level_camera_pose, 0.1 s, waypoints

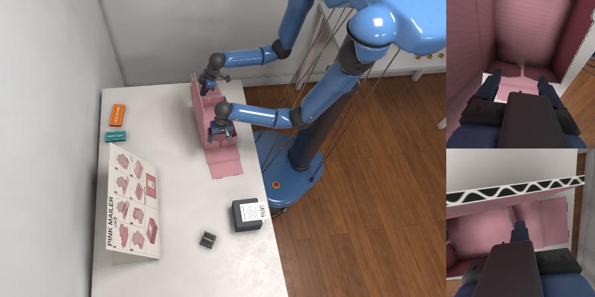R -32 1303 1069, -28 96 -6, -22 0 98, 0. L 56 1314 811, -2 100 0, 98 2 21, 79. Base. Camera 2180, 5 87 50, 100 -5 0
R492826517472596494478500598000 L514829453498600500598502521079 B500500500

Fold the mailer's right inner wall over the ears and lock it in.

R492828530480598496478499598040 L515831453498600500598502521080
